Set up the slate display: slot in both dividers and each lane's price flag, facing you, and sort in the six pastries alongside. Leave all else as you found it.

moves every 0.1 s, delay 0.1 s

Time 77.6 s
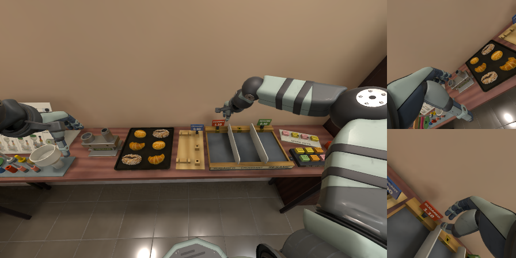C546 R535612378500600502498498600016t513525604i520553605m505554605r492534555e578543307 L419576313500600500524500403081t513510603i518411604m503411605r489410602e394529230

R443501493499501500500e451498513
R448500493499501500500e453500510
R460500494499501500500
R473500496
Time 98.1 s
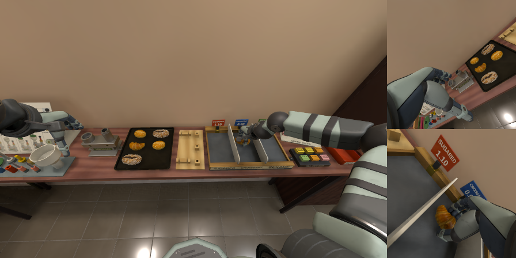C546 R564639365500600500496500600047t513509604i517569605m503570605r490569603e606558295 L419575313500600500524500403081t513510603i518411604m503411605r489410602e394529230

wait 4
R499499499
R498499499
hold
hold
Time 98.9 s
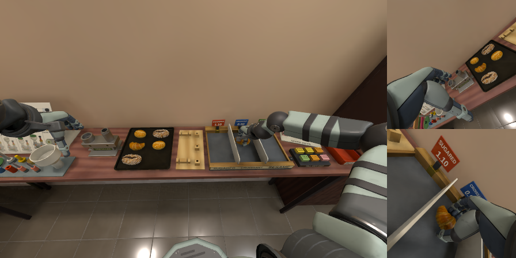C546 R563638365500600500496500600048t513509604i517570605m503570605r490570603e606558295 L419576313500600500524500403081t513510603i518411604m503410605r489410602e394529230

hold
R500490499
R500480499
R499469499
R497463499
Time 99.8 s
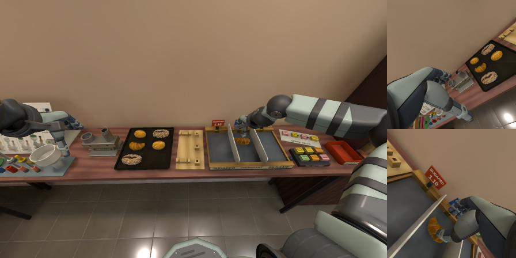C546 R556621365500600500496500600048t513509604i517570605m503570605r490570603e602549295 L419575313500600500524500403081t513510603i518411604m503410605r489410602e394529231

R441501496500499500500e455487526
R441501495500499500500t500499500i500501500m500501500r500502500
R442501494t500495500i500505500m500505500r500505500
R443502494500499500500
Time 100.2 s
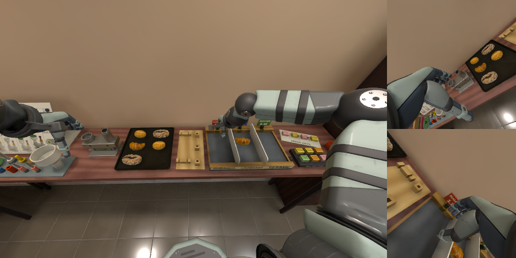C546 R532620363500600500495500600048t513509604i517570605m503570605r490570603e584543305 L419576313500600500524500403081t513510603i518411604m503410605r489410602e394530230

R443503494500498500500
R443503494
R444503493e449506508
R444503493500499501500
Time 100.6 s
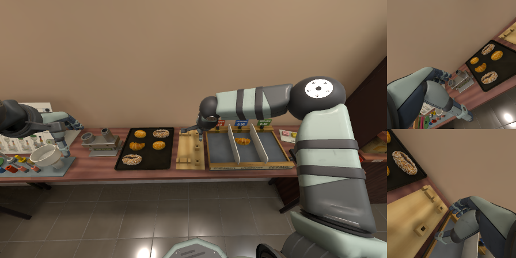C546 R504622360501600500493501600057t513504604i518574605m503574605r490574603e556542311 L419576313500600500524500403081t513510603i518411604m503411605r489410602e394530230

R443503493
R444502494501499500500
R445502494501498500500
R449503494
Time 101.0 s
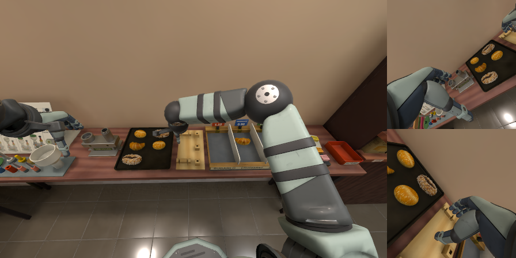C546 R479623357501600500492500600057t513504604i518574605m503575605r490574603e533546310 L419576313500600500524500403081t513510603i518411604m503411605r489410602e395529230

R462502495
R475501497
R489499498
R498499499
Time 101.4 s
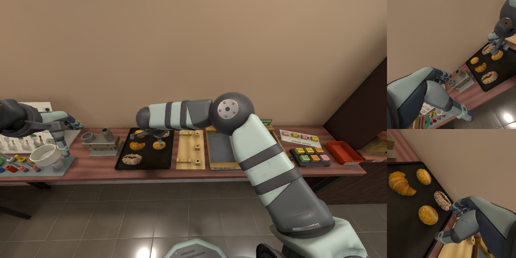C546 R464624356501600500491500600057t513504604i518574605m503575605r490574603e522549306 L419576313500600500524500403081t513510603i518411604m503411605r489410602e395529230

hold
hold
hold
hold
R502500499
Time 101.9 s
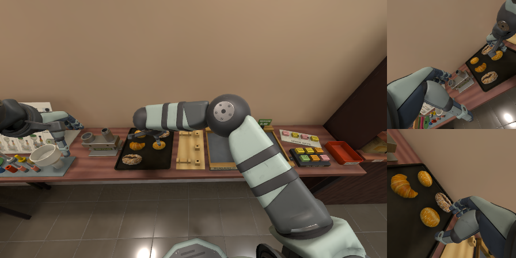C546 R464624356501600500491500600057t513504604i518574605m503575605r490574603e521549306 L419576313500600500524500403081t513510603i518411604m503411605r489410602e395529230

R503500499
hold
hold
hold
R496505501500498500500
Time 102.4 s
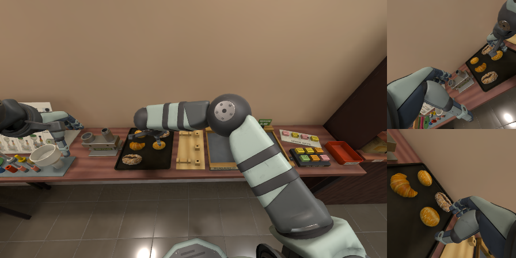C546 R464624356501600500491500600057t513504604i518574605m503575605r490574603e522549306 L419576313500600500524500403081t513510603i518411604m503411605r489410602e395529230

R492513503500497500500
R488520504500497500500
R488523505500497500500
R491523503500497500500
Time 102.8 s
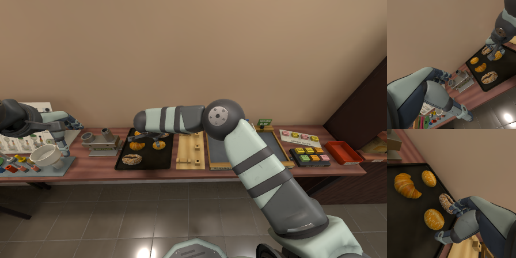C546 R461629357501600500488501599058t513504604i518574605m503575605r490574603e519553306 L419576313500600500524500403081t513510603i518411604m503411605r489410602e395529230

R497521501t500503500i500498500m500498500r500499500
R500517499t500507500i500495500m500495500r500496500
R501512499t500510500i500491500m500492500r500492500
R501505499t500511500i500490500m500490500r500490500
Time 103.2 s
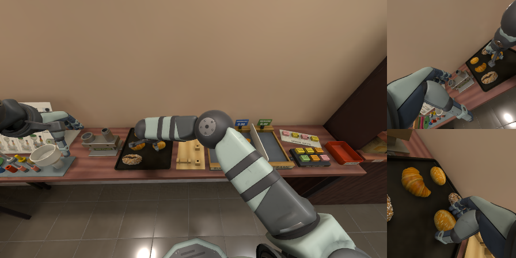C546 R458639358501600499485501599053t513507604i518572605m503573605r490573603e515560306 L419576313500600500524500403081t513510603i518411604m503411605r489410602e395529230

Rt500504500i500495500m500495500r500495500
Rt500503500i500495500m500495500r500495500
Rt499500500i500499500m500499500r500496500
Rt500502500i500498500m500499500r500494500
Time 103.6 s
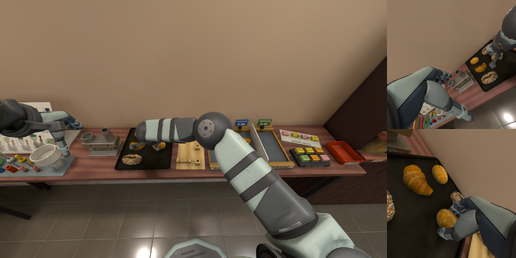C546 R458640358501600500485501599038t513514604i517564605m503565605r490565603e515561306 L419576313500600500524500403081t513510603i518411604m503410605r489410602e395529230

Rt500503500i500498500m500499500r500495499
hold
Rm500498500r500497500
R502494499t500503500i500498500
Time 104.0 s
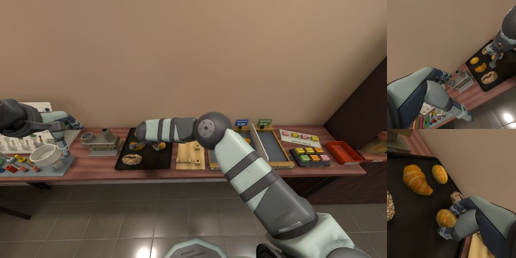C546 R458640358501600499485501599035t513515605i517562605m503563605r490559602e515561306 L419576313500600500524500403081t513510603i518411604m503410605r489410602e395529230

R502487499m500498500r500498500
R505479500t500503500i500498500r500498500
R507474500t500504499i500498499m500498499r500497500e509487502
R508474499i500497499
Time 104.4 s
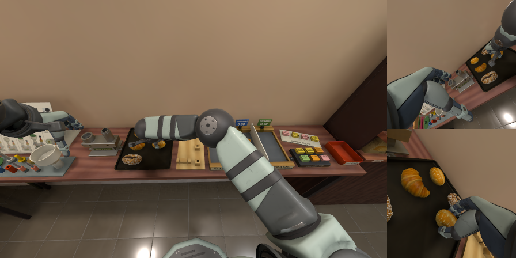C546 R459636358501600499485501599033t513516605i517561606m503562606r490557602e516558306 L419576313500600500524500403081t513510603i518411604m503411605r489410602e395529230

R507480499t500502500i500498500m500498500
R505489499t500502500
R502496499
Rr500498499
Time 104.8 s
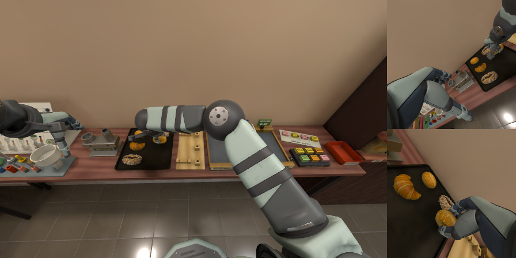C546 R461628358501600500485501599030t513517605i517560605m503560605r489555603e520553307 L419576313500600500524500403081t513510603i518411604m503411605r489410602e395529230

Rm500499500
R503499499
R511497500r500499500
R522496501
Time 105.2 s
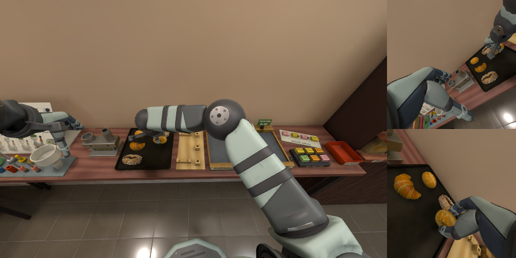C546 R462628358501600499485501599029t513518605i517559605m503560605r489554602e520553307 L419576313500600500524500403081t513510603i518411604m503411605r489410602e395529230

R538494502500501500500
R551492503500502500500
R558491503
R561491503500501500500t500501500
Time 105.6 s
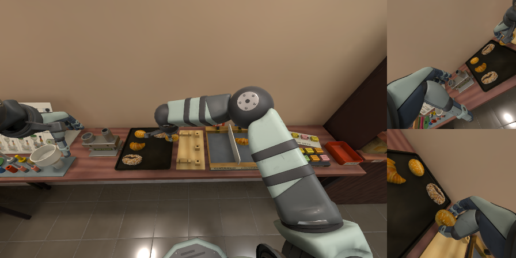C546 R479625360501600500487500599029t513518605i517559605m503559605r489554602e534547310 L419576313500600500524500403081t513510603i518411604m503410605r489410602e395529230

R562491503500502500500e557492502
R562491503
R561493503499502500500i500499500r500499500
R562494503
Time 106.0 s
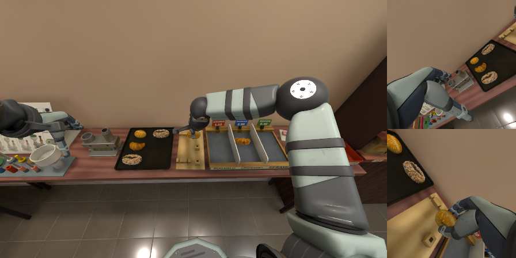C546 R505621361501600500489500599029t513517605i517559605m503559605r489554602e558542311 L419576313500600500524500403081t513510603i518411604m503410605r489410602e394530230

R562496503500502500500
R562498502m500499500
R562499502500502500500e553511481
R561499502
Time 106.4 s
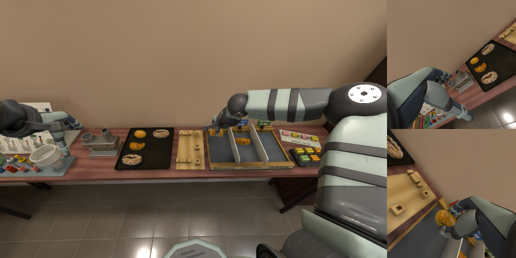C546 R534620363500600500491500600029t513517605i517559606m503559605r489554602e587544303 L419576313500600500524500403081t513510603i518411604m503411605r489410602e394530230

R563499502500502500500t500502500
R562499502i500499500
R562499502500502499500r500499500
R562500502500502499500
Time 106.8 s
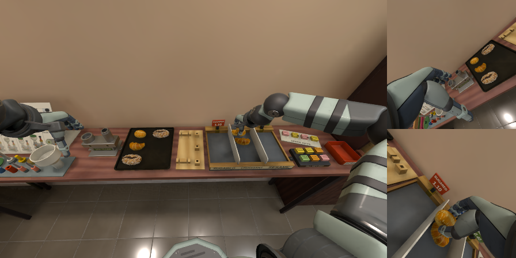C546 R557620365499600500493500600029t513518605i517559606m503559605r489554602e602548295 L419576313500600500524500403081t513510603i518411604m503411605r489410602e394530230

R561500502m500499500e529524475
R560500502500502499500t500502500i500499500r500499500
R554505501
R544511500i500498500r500498500
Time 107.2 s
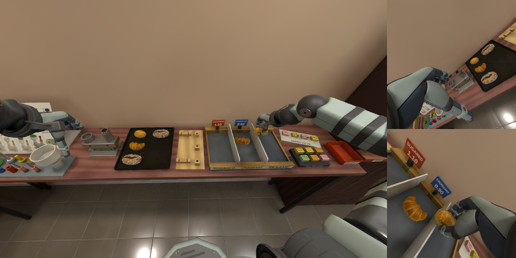C546 R583621366500600500496500600028t513518605i517559606m503558606r489553603e615558284 L419576313500600500524500403081t513510603i518411604m503410605r489410602e394530231

R527521500500501500500t499503500m500499500
R512528500
R503529499m500498499
R500525499t500503499i500498499r500498499
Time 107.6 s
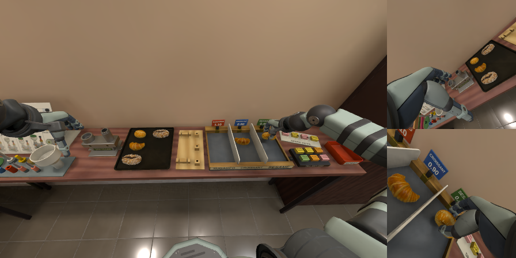C546 R593631367499600499496501600026t513519605i517558606m503558606r489552603e618564280 L419576313500600500524500403081t513510603i518411604m503410605r489410602e394529231

R499519499
R499513499m500499500
R500506498t500499500i500503501m500503501r500504501
Rt500492500i500511501m500510501r500513501
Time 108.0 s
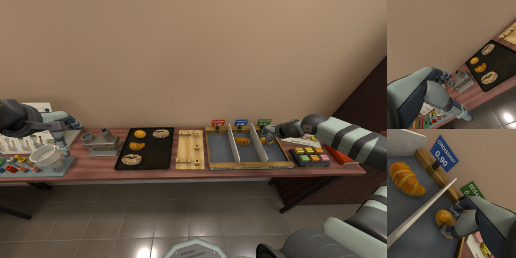C546 R593639367499600500496500600025t513520605i517557605m503557605r489551602e618566282 L419576313500600500524500403081t513510603i518411604m503411605r489410602e394529231

Rt500487500i500515500m500514500r501517500
R499499499t500488500m500512500
Rt500493500r500510499
hold
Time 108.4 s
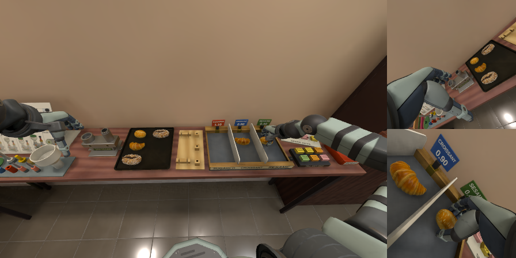C546 R593639367499600500496500600051t513507605i517571605m503571606r490568603e618566281 L419576313500600500524500403081t513510603i518411604m503410605r489410602e394529231

Rr500504500
hold
Rr500501500
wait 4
R498499499
hold
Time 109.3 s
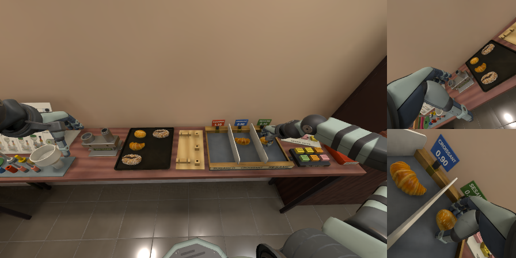C546 R593639367499600500496500600054t513506605i517572605m503572606r490573602e618566281 L419576313500600500524500403081t513510603i518411604m503410605r489410602e394529231

hold
hold
R500489499
R500478499
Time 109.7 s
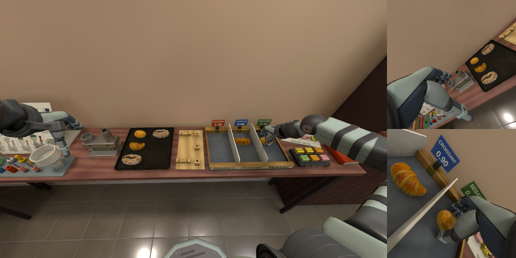C546 R593639367499600500496500600054t513506605i517572605m503572606r490573602e618566282 L419576313500600500524500403081t513510603i518411604m503411605r489410602e394529231

R499466499
R495460499t500498500i500502500m500502500r500502500
R478464500t500497500i500503500m500503500r500503500
R460473501500501500500
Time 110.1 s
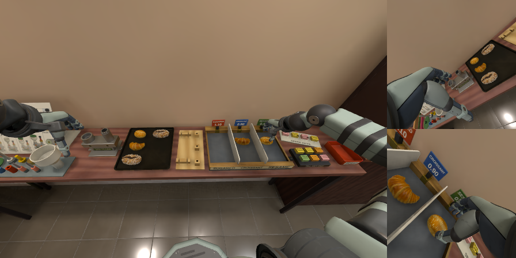C546 R592626367499600500496500600054t513506605i517573605m503573606r490574602e618563280 L419576313500600500524500403081t513510603i518411604m503411605r489410602e394529231

R447485502
R440494502500502500500e472478529
R437498501
R436498500500502500500
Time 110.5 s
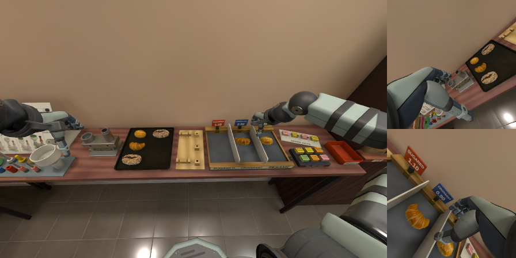C546 R572619368500600500499500600059t513503605i517575605m503575606r489576602e609553289 L419576313500600500524500403081t513510603i518411604m503411605r489410602e394529231

R437497501
R437498501500502501500
R437498501
R439499501500502500500e448493523
